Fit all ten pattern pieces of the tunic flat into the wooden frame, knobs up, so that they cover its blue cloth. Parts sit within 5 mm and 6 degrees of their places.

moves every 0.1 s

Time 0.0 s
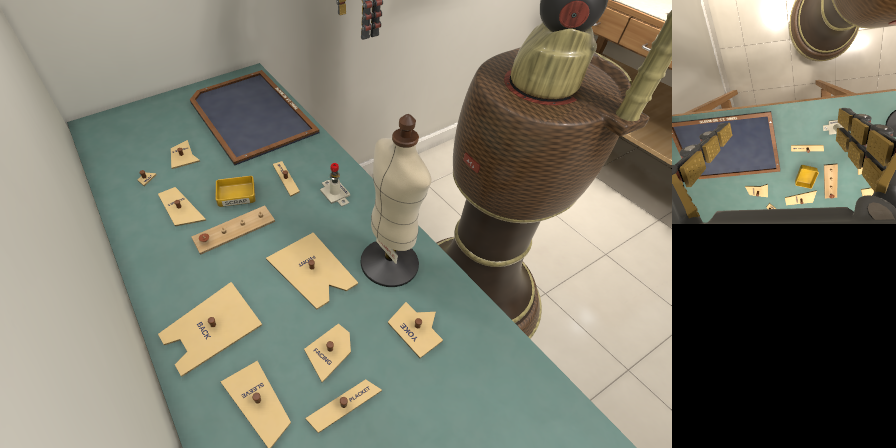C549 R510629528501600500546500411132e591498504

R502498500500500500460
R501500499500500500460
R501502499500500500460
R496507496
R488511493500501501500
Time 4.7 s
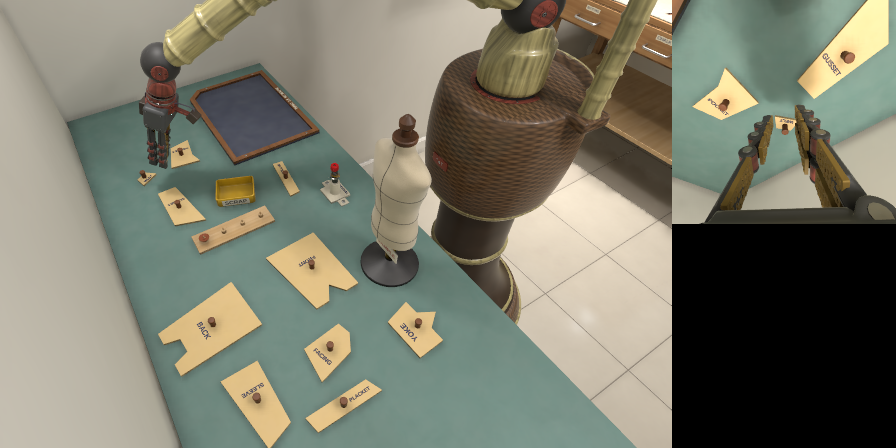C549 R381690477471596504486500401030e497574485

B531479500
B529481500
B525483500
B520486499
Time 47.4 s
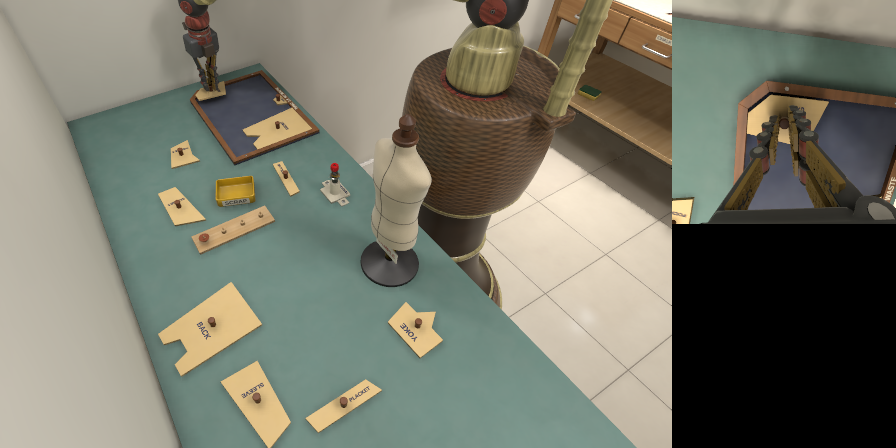C549 R393700578492599510575499566012e485579538

hold
hold
R501499500501501501500
R500501500
R500503500501501501500
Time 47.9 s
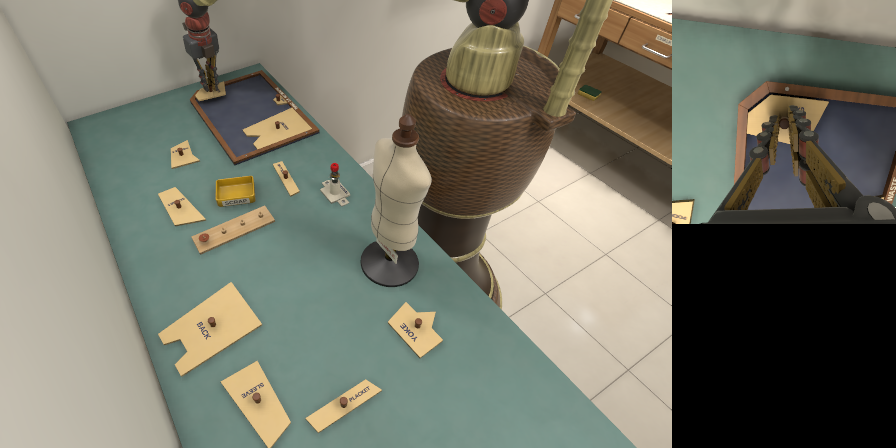C549 R392700578492599511575499566012e484579538

R501504500
R502505499
R502504499
R502502499
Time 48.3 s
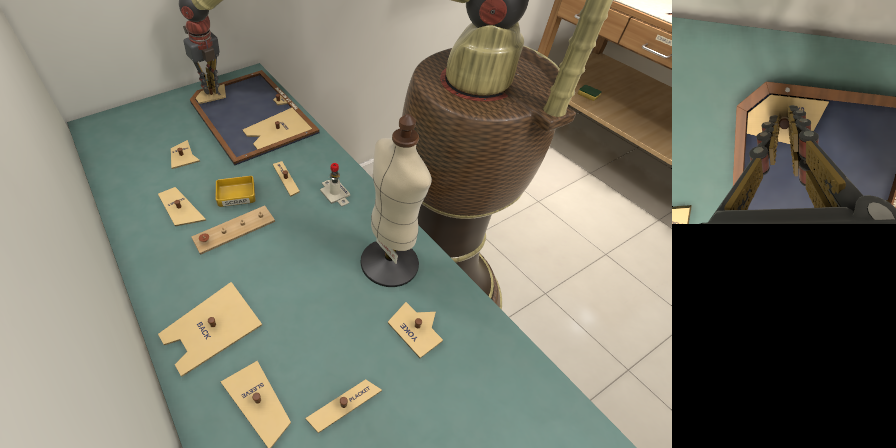C549 R392703578491599511576499566012e484581538

R501500500
R500499500
R498498501
hold
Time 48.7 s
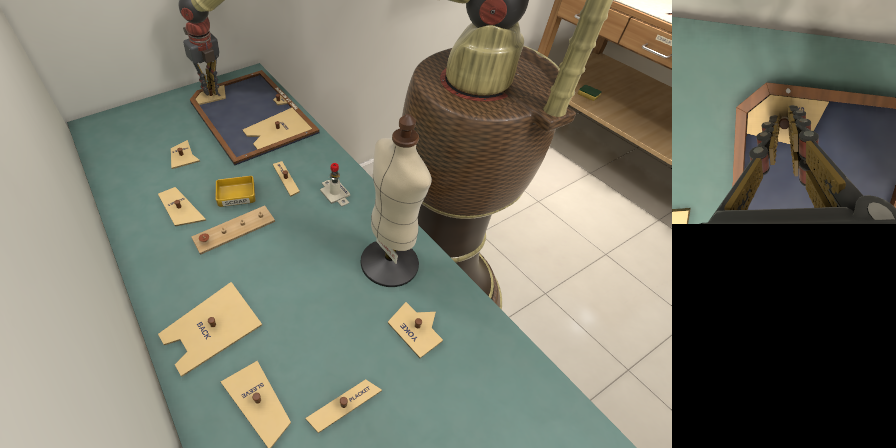C549 R392704578492599511576499565012e484582538

hold
hold
R501498500500500501512
hold
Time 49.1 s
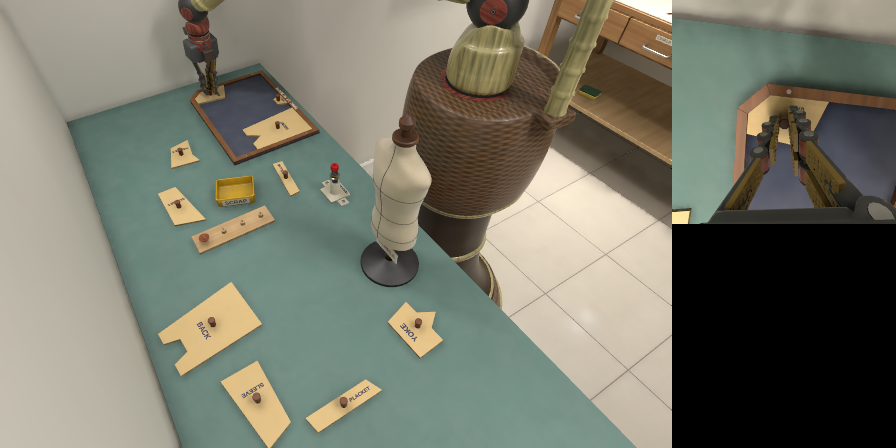C549 R391704578491599511576499565012e484583538

hold
hold
hold
R501499499
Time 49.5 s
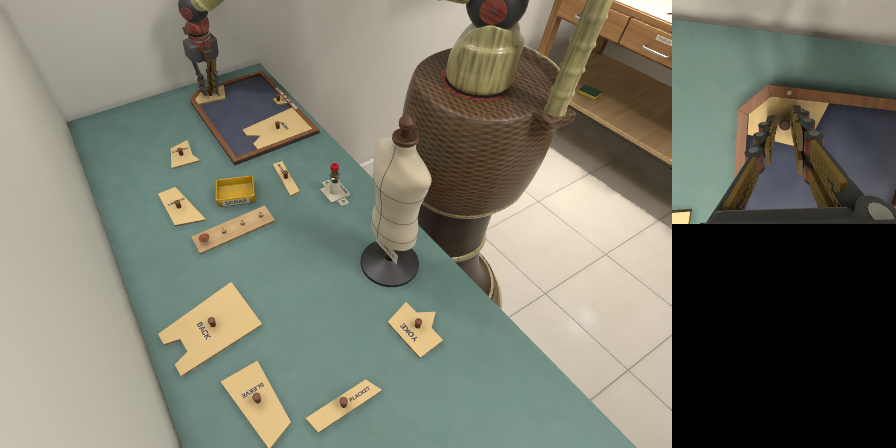C549 R391704578491599511576499565020e484583538

hold
R502497499
R502491499
R502484498
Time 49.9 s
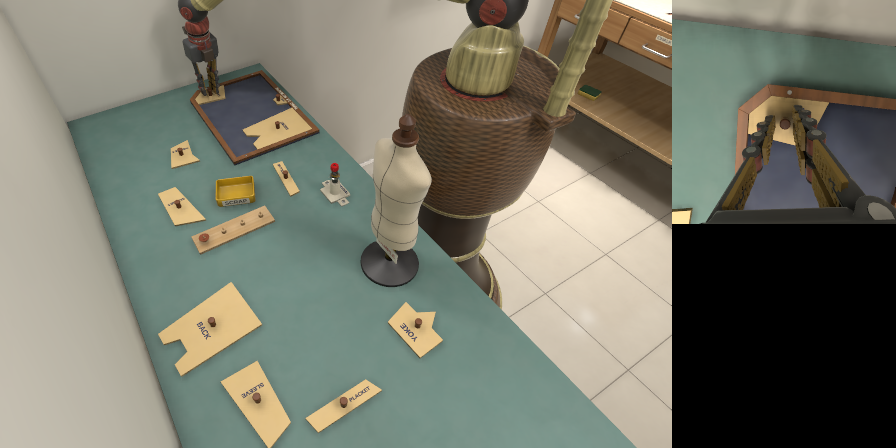C549 R391703578491599511576499565024e484582538

R502477491
R502475481500500500506
R503479464500500499500
R503486450499501499500
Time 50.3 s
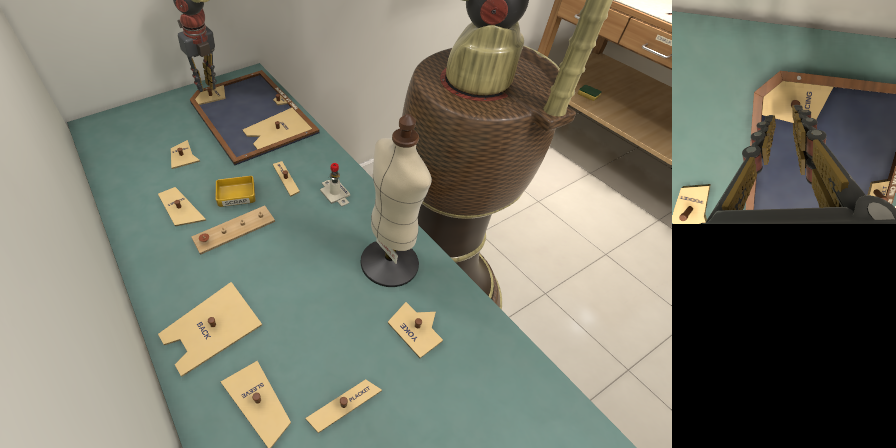C549 R391694568491599511576499565024e485573534

R503493436499501498500
R504496430498502498500
R504498426498502498500
R504498426497502498500
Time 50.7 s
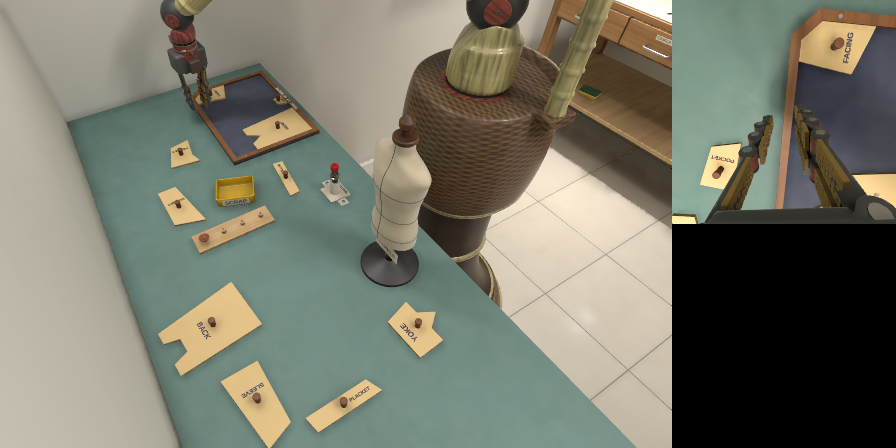C549 R392694540494599510577499563030e484566520

R504498426497502498500
R504497426497503498500
R505499426496503498500
R504498426496503498500
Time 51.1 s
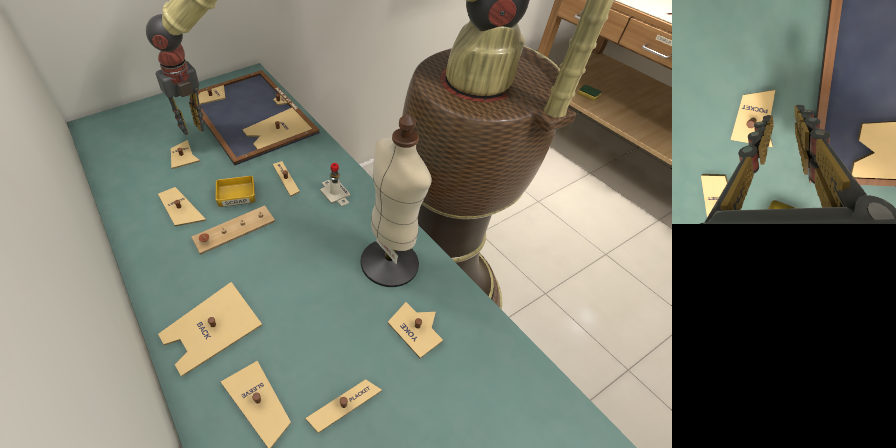C549 R393694511497600506580499560030e483564505

R503497426496503498500
R503497426496503498500
R503498426497503498500
R504499426497502499500
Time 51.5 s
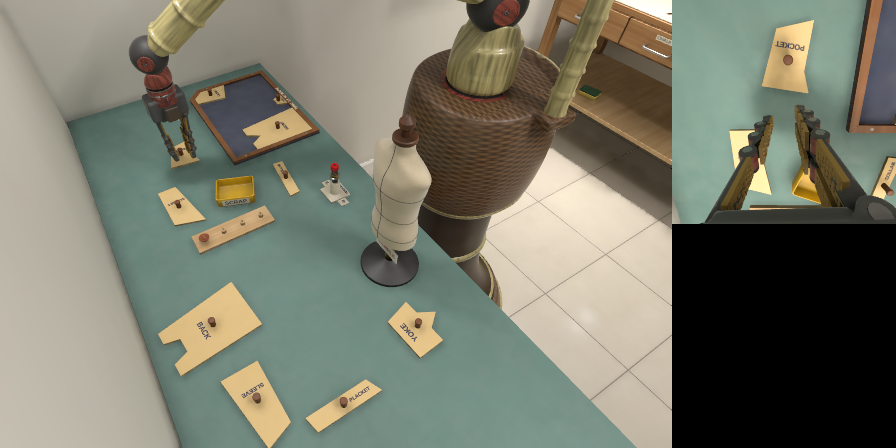C549 R394694482500600503582499557030e482565491

R504498427497501499500
R504498432498501499500
R503497443
R503499456498501500500
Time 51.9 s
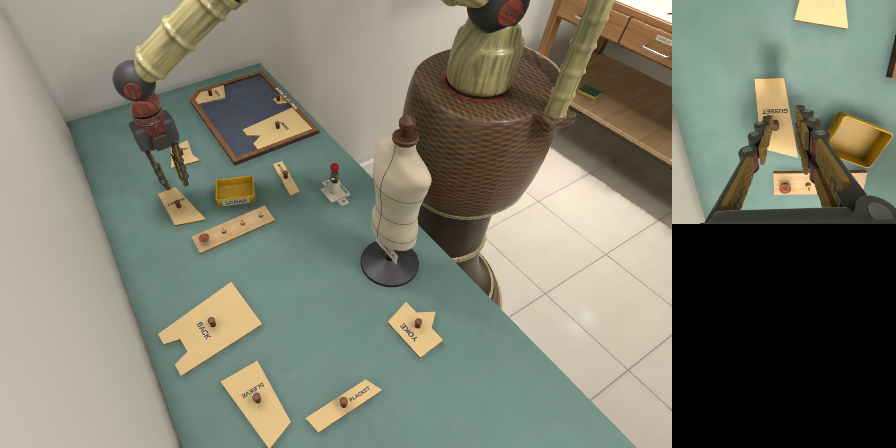C549 R395694458501600501583498556030e483569477

R502502473
R502507487
R502511497
R501510500
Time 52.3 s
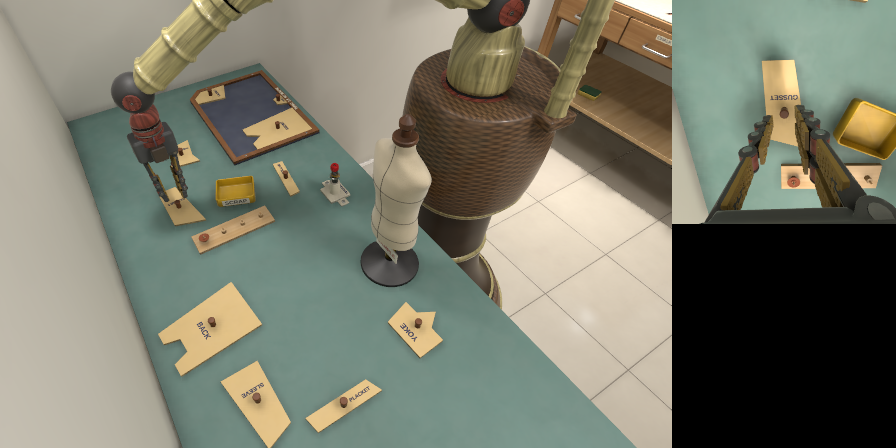C549 R395697451501600500583499556030e482572473

R501506501
hold
Re494507497
hold
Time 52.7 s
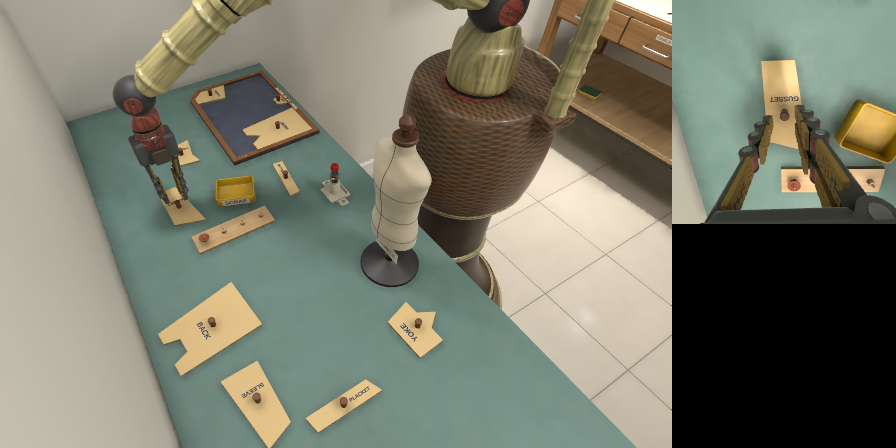C549 R395699451501600499583500556030e482573473

hold
hold
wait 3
R502497501
hold
